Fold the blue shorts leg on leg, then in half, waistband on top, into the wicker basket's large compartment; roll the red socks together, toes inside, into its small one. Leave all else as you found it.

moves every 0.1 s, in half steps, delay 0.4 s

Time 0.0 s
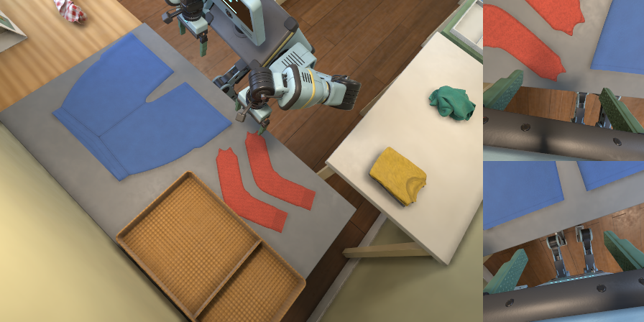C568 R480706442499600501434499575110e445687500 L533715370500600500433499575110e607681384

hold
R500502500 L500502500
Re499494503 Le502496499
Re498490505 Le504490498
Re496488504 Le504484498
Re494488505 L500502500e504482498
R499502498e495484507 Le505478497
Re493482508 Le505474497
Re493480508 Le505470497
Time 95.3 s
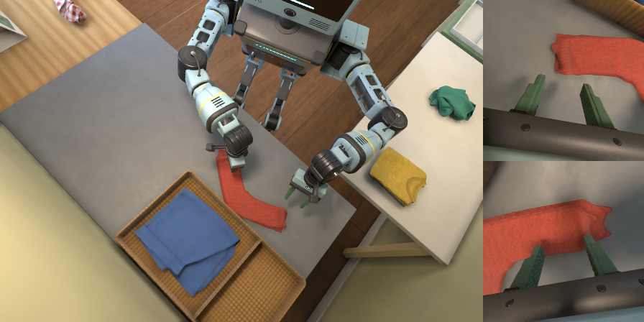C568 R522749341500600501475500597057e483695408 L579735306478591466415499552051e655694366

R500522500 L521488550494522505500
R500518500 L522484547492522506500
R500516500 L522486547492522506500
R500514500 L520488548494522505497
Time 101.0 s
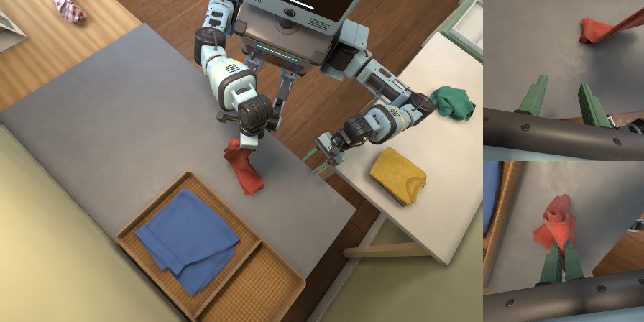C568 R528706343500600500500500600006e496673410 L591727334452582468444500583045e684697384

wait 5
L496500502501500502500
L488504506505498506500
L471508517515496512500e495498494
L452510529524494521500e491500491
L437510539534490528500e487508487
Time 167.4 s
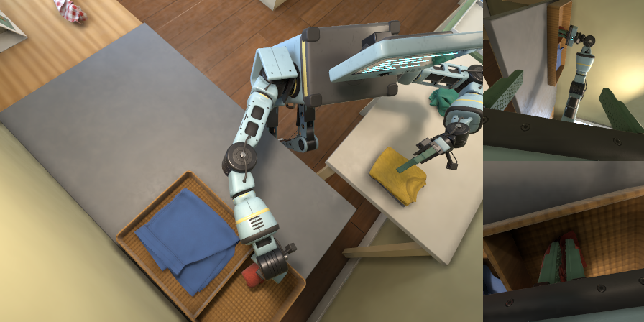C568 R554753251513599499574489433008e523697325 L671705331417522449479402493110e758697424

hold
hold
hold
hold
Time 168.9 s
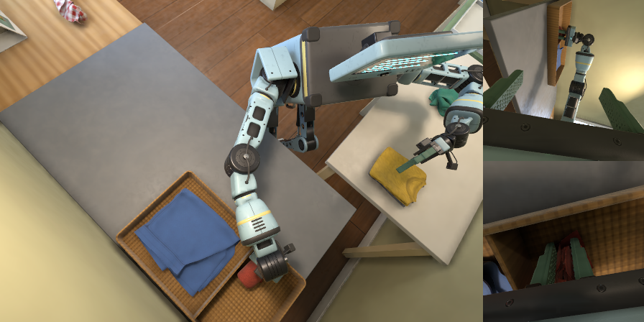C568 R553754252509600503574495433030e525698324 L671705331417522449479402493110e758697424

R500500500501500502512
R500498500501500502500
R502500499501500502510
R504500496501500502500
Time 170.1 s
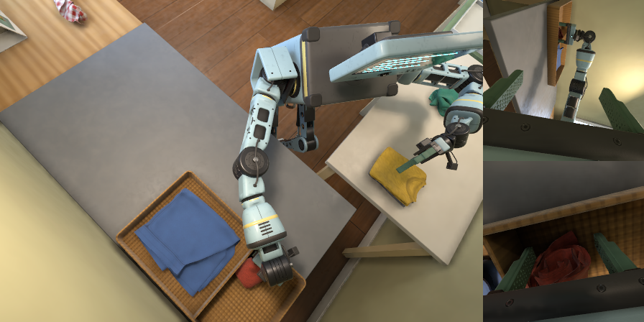C568 R554754251506600507574500433084e532698322 L671705331417522449479402493110e758697424

R505500506
R511500512499500503500
R513498513497500504500
R513498512
R509498509498500501500
R506496508496500502500
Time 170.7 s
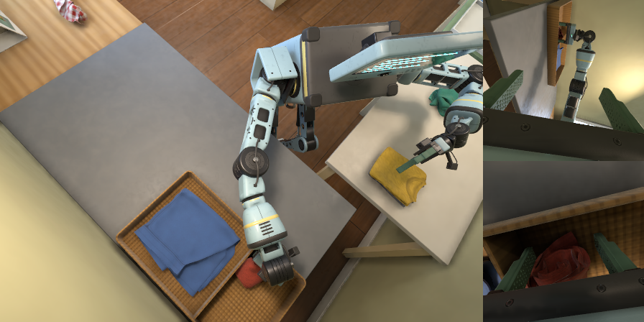C568 R555754252506600506574500433084e530697323 L671705331417522449479402493110e758697424

R504488504
R504480503497500504500
R504472503497500504500
R504464503497500504503
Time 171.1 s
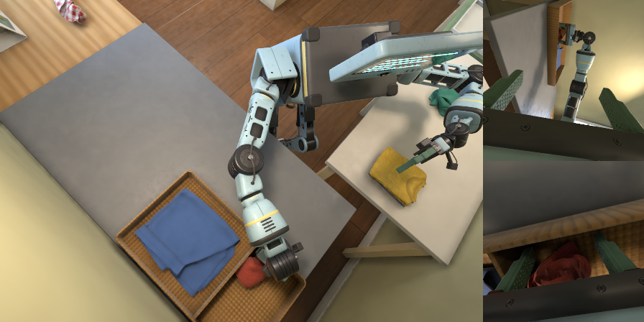C568 R557753254504600504574500433084e527696324 L671705331417522449479402493110e758697424

R503452501496500504500
R502442504492500506503
R501438506490500507500
R502438508491500509506
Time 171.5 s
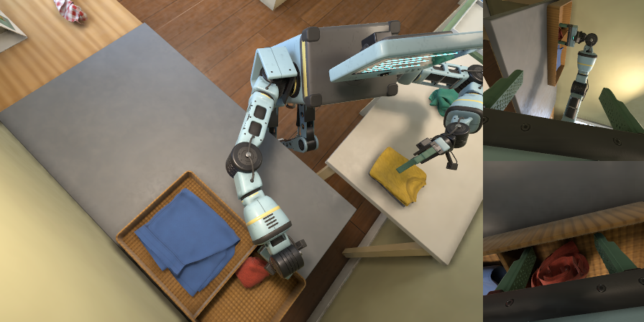C568 R558748255502600502574500433084e526693325 L671705331417522449479402493110e758697424

R505446513490500512500e490464512
R506456521487500513507e480464517
R508462529485500514500
R512464537485500514507
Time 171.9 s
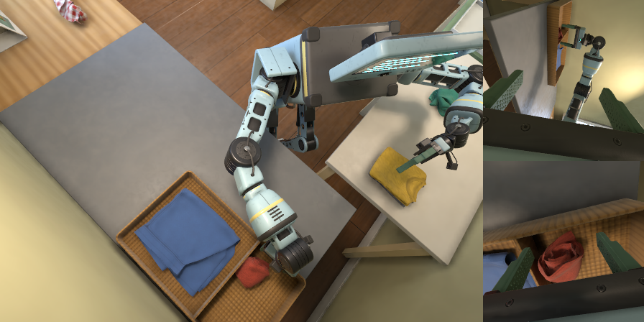C568 R559736256497600496574500433096e524686326 L671705331417522449479402493110e758697424

R512470541487500513500
R513474543487500513500
R512478541485500514500
R511480539485500514500
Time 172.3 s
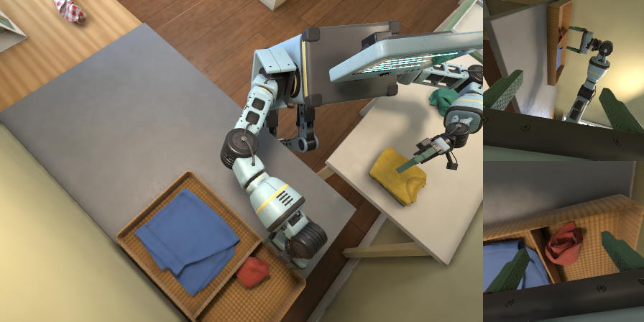C568 R560726261486598485574500433109e519679330 L671705331417522449479402493110e758697424

R511482539485500514500
R511484539485500514500
R510488542487500513500
R509490540487500513500
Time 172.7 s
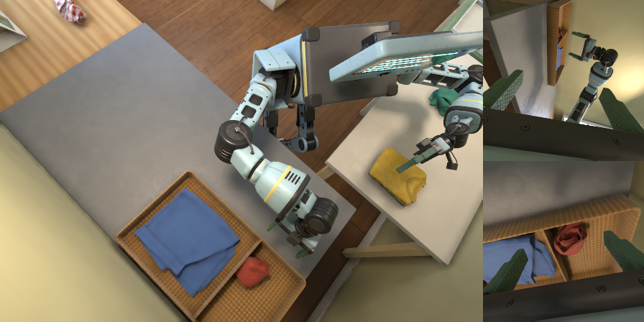C568 R562720271476593473574500433110e515676333 L671705331417522449479402493110e758697424

R506494524
hold
hold
R502500499500500500500
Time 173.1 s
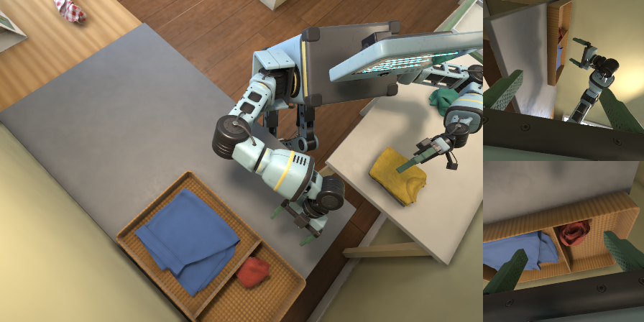C568 R565717279467587462574500433110e514673335 L671705331417522449479402493110e758697424

hold
hold
hold
hold
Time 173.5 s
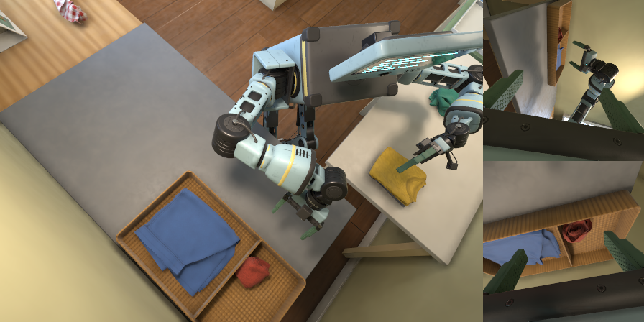C568 R565717281465585461574500433110e514673335 L671705331417522449479402493110e758697424

hold
hold
hold
hold
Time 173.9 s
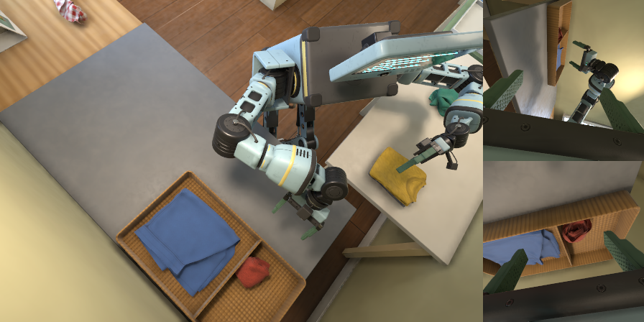C568 R565717281465585460574500433110e514673335 L671705331417522449479402493110e758697424

hold
hold
hold
hold
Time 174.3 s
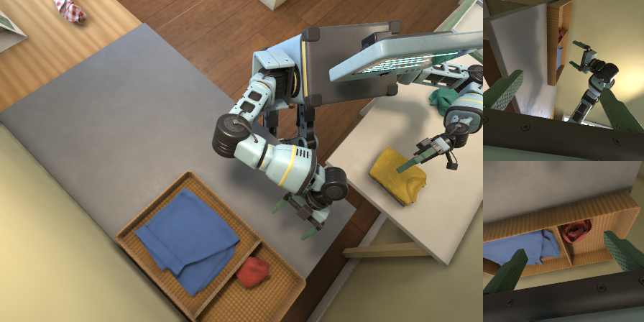C568 R565717281465585460574500433110e514673335 L671705331417522449479402493110e758697424

hold
hold
hold
hold
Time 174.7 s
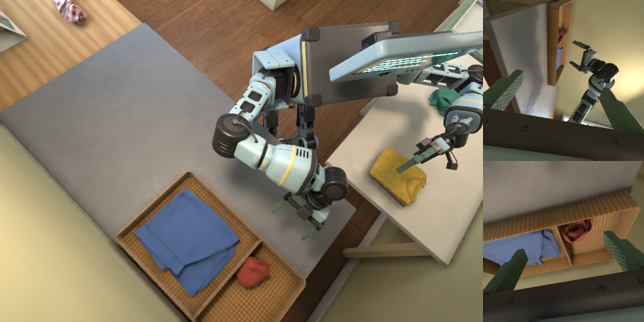C568 R565717281465585460574500433110e514673335 L671705331417522449479402493110e758697424

done
